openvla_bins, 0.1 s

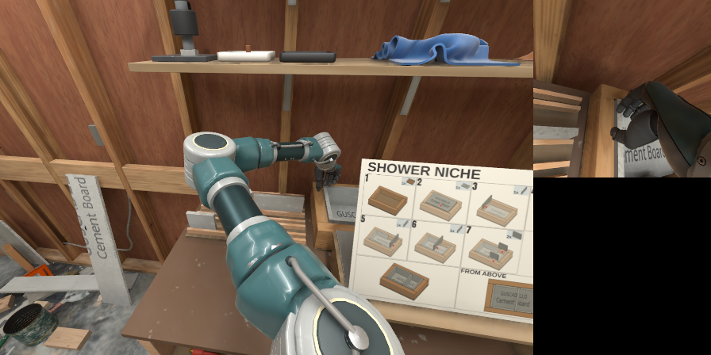R 201 27 757, 1 83 56, 50 -49 72, 26, tips 15 27 124, 21 67 125, 4 67 125, -12 68 122, -27 70 109. Base. Head -66 33. Camera 596, 0 -84 -55

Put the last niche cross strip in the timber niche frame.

109 128 129 128 116 120 69 128 128 128 128 128 128 128 128 128 128 128 128 128 128 128 128 128 128 128 128
